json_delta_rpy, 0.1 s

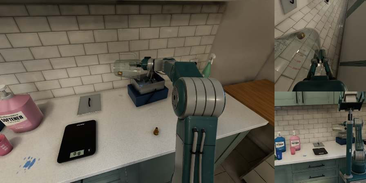R 646 -7 1228, 53 84 -10, -44 38 81, 2. Base. Camera 27 130 1499, 78 -21 -59, -26 -96 0

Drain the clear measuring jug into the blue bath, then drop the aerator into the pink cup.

{"arm": {"position": {"x": -10.3, "y": 21.6, "z": -1.3}, "rotation": {"roll": -0.9, "pitch": 0.5, "yaw": 1.8}, "grip": 0.00}}
